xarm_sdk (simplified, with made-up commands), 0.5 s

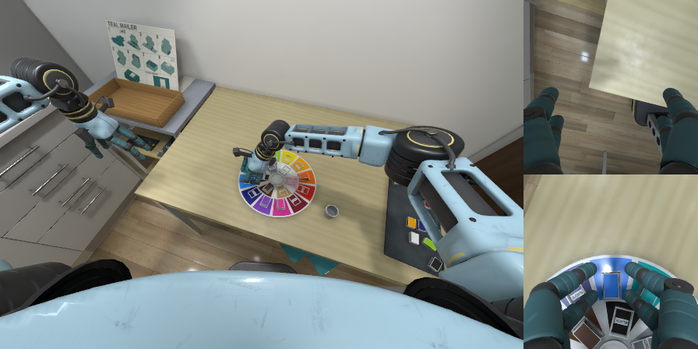R 456 74 58, -4 41 -91, 99 10 0, 30, tips 19 -23 131, 19 23 131, -19 23 131, -19 -23 131. L 439 445 195, 0 0 -100, 0 -100 0, 112, tips 19 66 131, 19 -66 131, -19 -66 131, -19 66 131. Base. Camera 122 6 610, 52 2 -85, 5 -100 0
right.set_servo_cartesian([456.3, 74.2, 58.3, 179.8, -24.6, 96.0])
right.set_gripper_position(228)
right.move_thumb(18.6, -23.0, 131.0)
right.move_index(18.6, 23.2, 131.0)
right.move_middle(-18.6, 22.7, 131.1)
right.move_ring(-18.6, -23.1, 131.0)
left.set_servo_cartesian([439.1, 444.7, 194.5, 179.9, 0.1, 0.0])
left.set_gripper_position(850)
left.move_thumb(18.6, 66.1, 131.0)
left.move_index(18.6, -66.1, 131.0)
left.move_middle(-18.6, -66.1, 131.0)
left.move_ring(-18.6, 66.1, 131.0)
base.move(0.0, 0.0, 0.0)

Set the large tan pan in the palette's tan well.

right.set_servo_cartesian([468.9, -46.2, 83.8, 180.2, -24.6, 76.6])
right.move_index(18.6, 23.3, 130.9)
right.move_middle(-18.6, 22.3, 130.5)
right.move_ring(-18.6, -23.0, 130.5)
left.set_servo_cartesian([439.0, 443.9, 195.0, 180.0, 0.1, 0.0])
base.move(0.0, -0.1, 0.0)
